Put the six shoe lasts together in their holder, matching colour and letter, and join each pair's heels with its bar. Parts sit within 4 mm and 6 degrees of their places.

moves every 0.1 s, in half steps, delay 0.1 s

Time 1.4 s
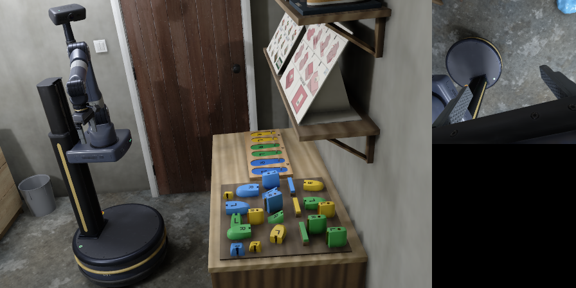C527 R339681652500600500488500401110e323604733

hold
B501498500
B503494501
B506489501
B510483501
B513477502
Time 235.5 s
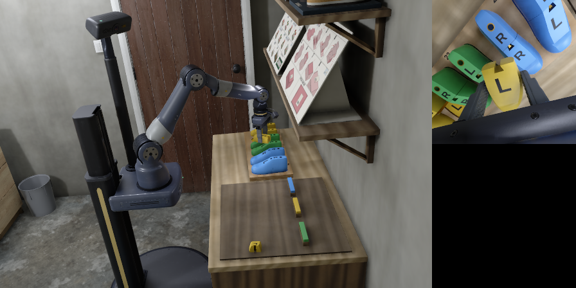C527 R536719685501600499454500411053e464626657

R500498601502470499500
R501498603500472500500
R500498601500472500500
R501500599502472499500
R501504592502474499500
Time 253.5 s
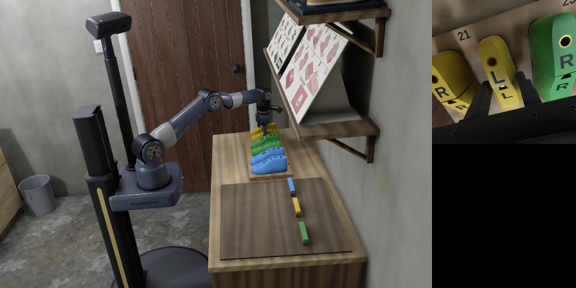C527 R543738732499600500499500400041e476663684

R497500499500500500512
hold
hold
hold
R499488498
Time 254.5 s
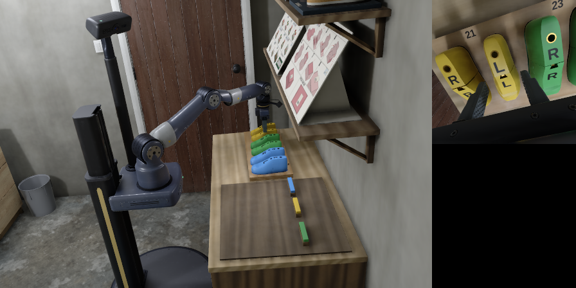C527 R543728732499600500499500400053e475661683

R503480440501486502478
R504492417501482504500
R504496399499478504500
R504496393499476503500
R504498393499476503500
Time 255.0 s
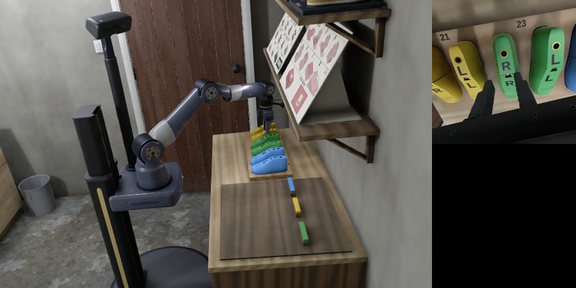C527 R545725709497600499517500402031e474645671

R506498391499474503500
R506498391499474503500
R506496392499476503500
R506496391499476503500
R504498393497474503500
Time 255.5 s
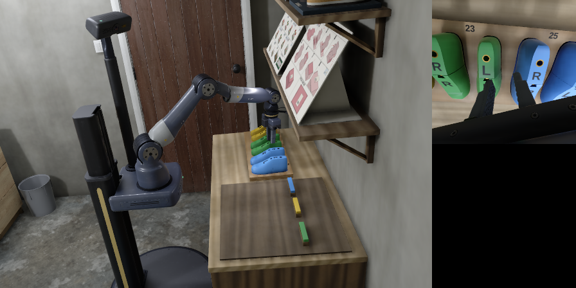C527 R546725680494600498540500408031e474637656

R506498391497474503500
R506498391499476503500
R506498392499476503500
R506498392497474503500
R506498391497474503500
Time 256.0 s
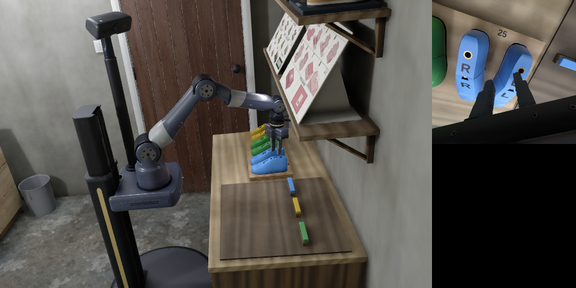C527 R548725653493600495559500419031e475634646

R504498391497476503500
R506498391497476503500
R506498392496476501500
R506498392498476501500
R506498392498474501500
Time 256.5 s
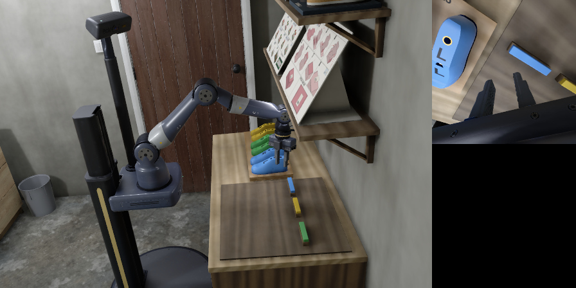C527 R550724624492599491576500435031e476635633

R507498390496474501500
R507498394496476501500
R507498394496476501500
R506500392496474501500
R506498392496474501500
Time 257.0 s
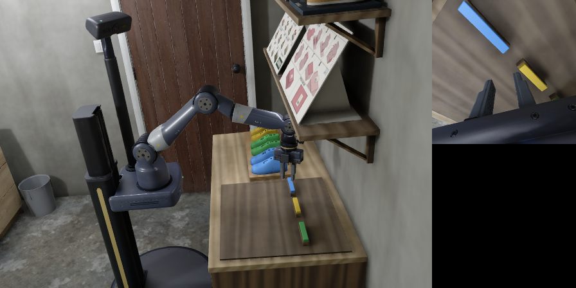C527 R552724591493599486590500457031e478640618

R506498392496476501500
R508498392496476501500
R508500392496474499500
R507502394496474499500
R507504394496476499500
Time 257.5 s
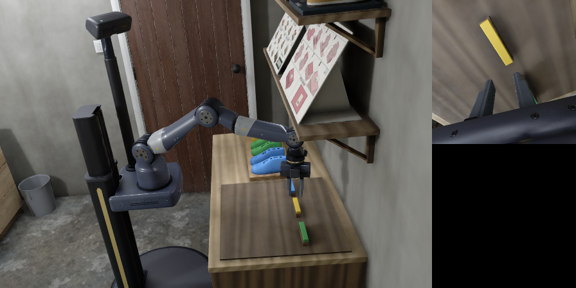C527 R555725562496598482598500480031e480649604

R508516398496478501500
R506534405498478501500
R505542427497482499500
R502534451497488499500
R501518478
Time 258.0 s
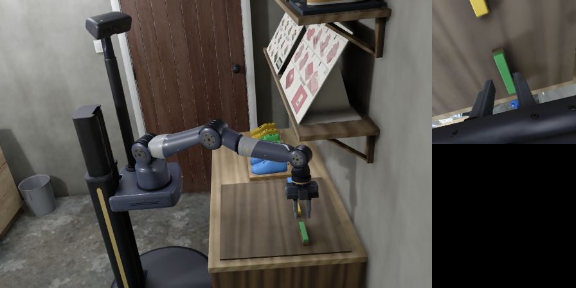C527 R556733540499598479600500498031e483666592

R499506492
hold
hold
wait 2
R499498503
R497498505
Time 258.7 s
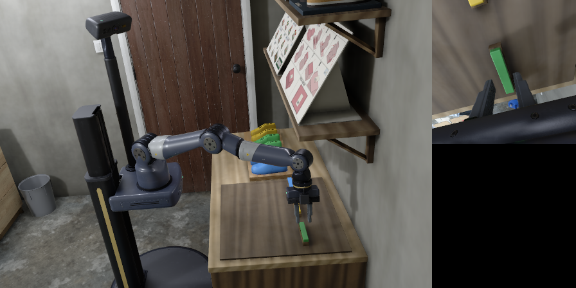C527 R557734539499598479600500498031e483668592

hold
hold
R498500501
hold
R498502501
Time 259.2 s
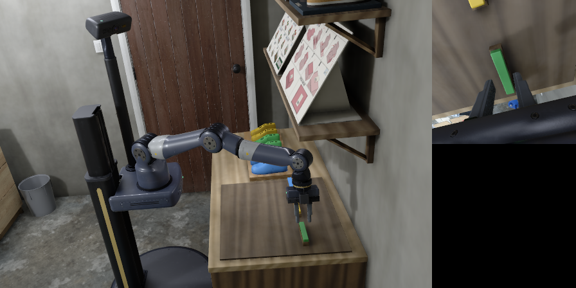C527 R556734539499598479600500498031e483667592

R496520501
R494538502500498500500
R496540499
R497532499499500498469
R498518501
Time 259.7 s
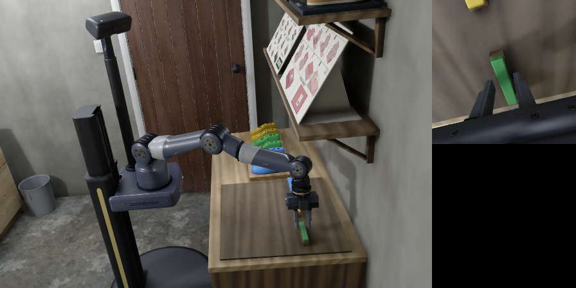C527 R556742539500598479600500498027e483669592

hold
hold
R498498501
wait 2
R498484501
R499466503
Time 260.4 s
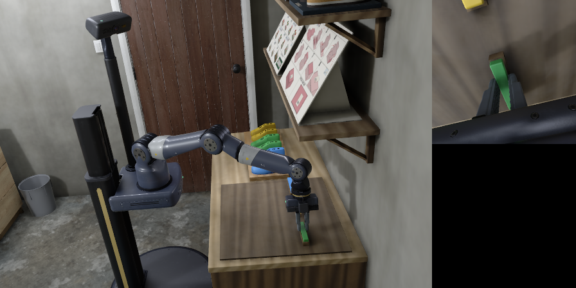C527 R556743539500598479600500498017e483669592

R499440509
R498424520
R497418541
R496424563
R498434581
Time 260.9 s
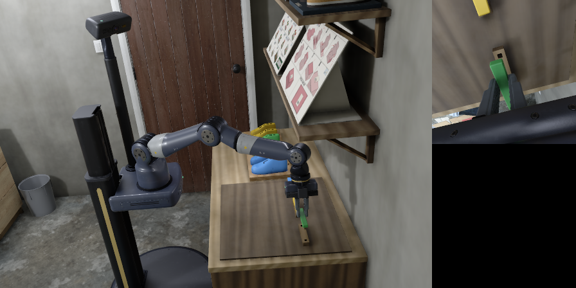C527 R556728544500598479600499498017e481659595

R497452592
R497474598
R494490603
R496498602
R496498602
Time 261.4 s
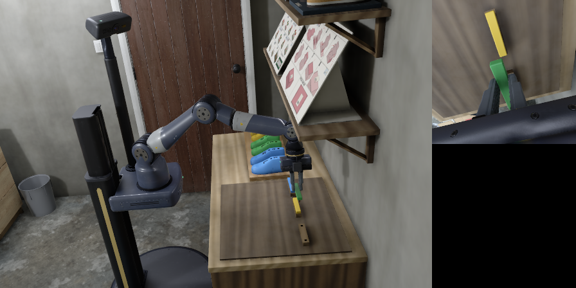C527 R556717569500598479600499498017e478642609

R494498603
R494498601
R496498602
R497498604
R496498601
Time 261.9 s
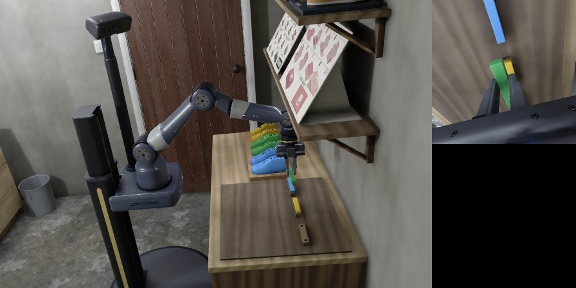C527 R555717597500598479600499498017e476635623

R496498601
R494498603
R496498602
R496498602
R496498601502498499500
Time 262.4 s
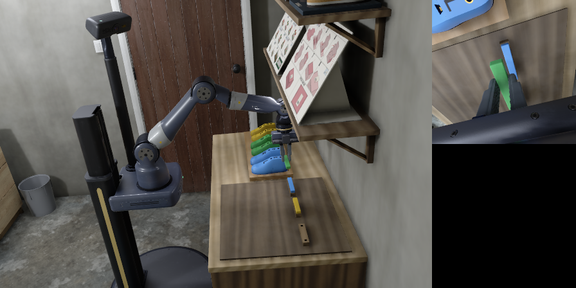C527 R555717628500598479600499498017e475633638

R494498603
R496498602
R498498602
R496500601
R494500601
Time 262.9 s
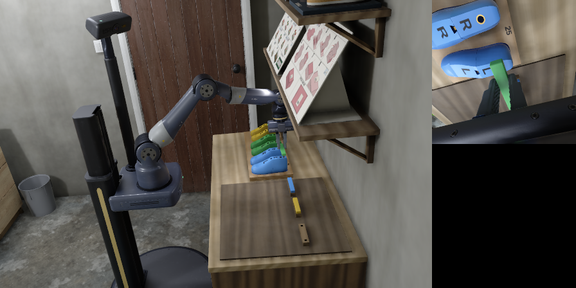C527 R554717656500598479600499499017e475636651

R496498601
R496498601
R496498601
R498498600
R498498600
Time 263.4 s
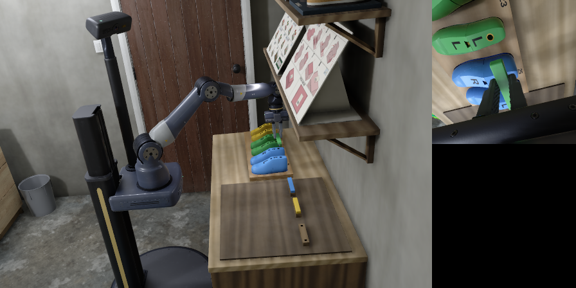C527 R554717684500598479600499499017e477646666

R497500592
R495500580
R496506556
R498512530
R499508511
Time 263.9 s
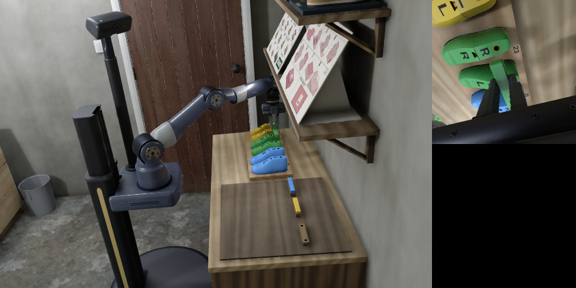C527 R553718705500598479600499499017e480660676

hold
hold
hold
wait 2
R498498494
hold
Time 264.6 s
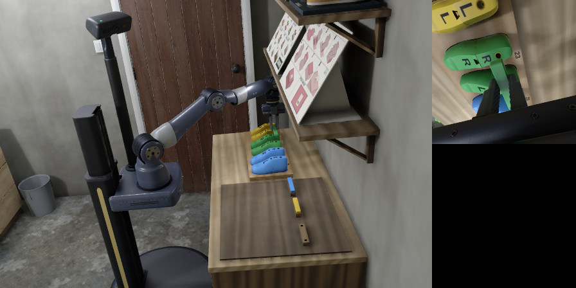C527 R554719706500598479600499499017e480660676

hold
hold
R497508497
R494520496
R497526497
